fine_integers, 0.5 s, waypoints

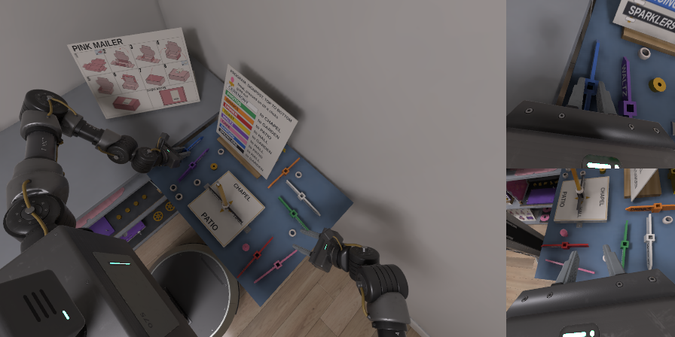R 517 -187 157, -18 69 -71, 97 25 0, 44. L 462 399 17, 70 5 -71, 7 -100 0, 22. Base. Camera 337 -132 961, 28 26 -92, 72 -70 2
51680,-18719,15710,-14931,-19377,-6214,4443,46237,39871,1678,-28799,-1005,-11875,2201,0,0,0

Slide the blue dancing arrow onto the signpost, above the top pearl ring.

51670,-18708,15733,-14944,-19375,-6216,4443,46446,39236,5921,-28967,-365,-11947,0,-14,0,1
